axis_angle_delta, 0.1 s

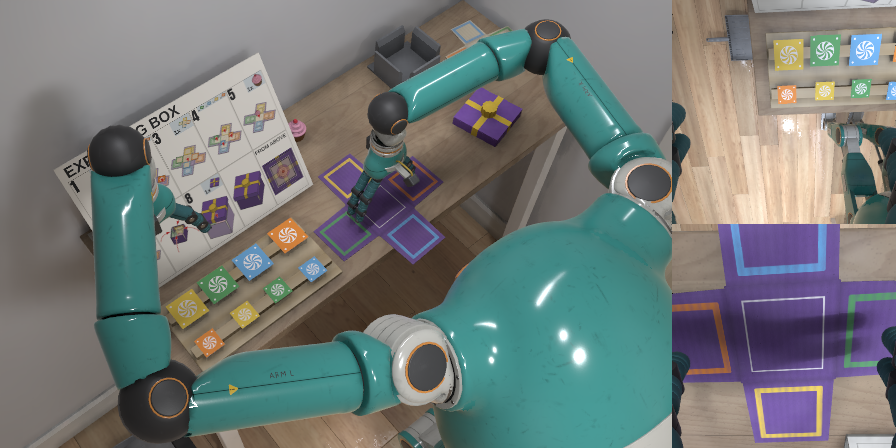R 450 -20 840, -1 -1 -100, -13 99 -1, 126, tips 0 -75 146, 12 74 147, -12 74 147. L 431 423 1077, 0 0 -100, 0 -100 0, 126, tips 0 75 145, 12 -74 147, -12 -74 147. Base. Camera -162 503 2021, 43 -29 -85, -56 -83 0

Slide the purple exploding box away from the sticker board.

right position: 0.1 0.0 -0.9
